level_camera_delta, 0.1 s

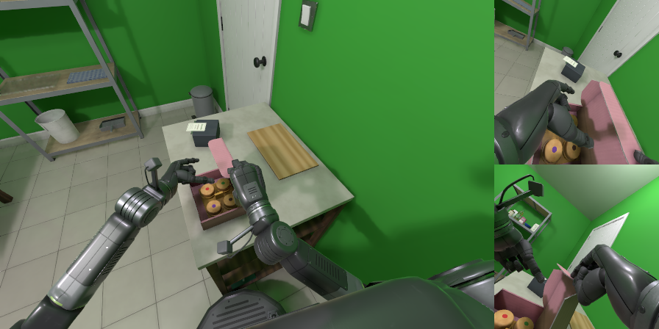R -44 421 342, -35 50 79, -20 -87 45, 0, tips 21 44 80, 17 48 124, 6 44 74, -10 40 66, -22 38 60. L -140 476 396, 79 42 44, 54 -14 -83, 72, tips 15 13 123, 15 -106 123, 6 -44 74, -10 -40 66, -22 -39 60. Base. Head -15 49. Camera 649, 0 75 66, 100 0 0

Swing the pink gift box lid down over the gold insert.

R508485493t500500500i501493497m500500500r500500500l500500500 L491476510488500515499i500500500m500500500r500500499l500500500 B500500500
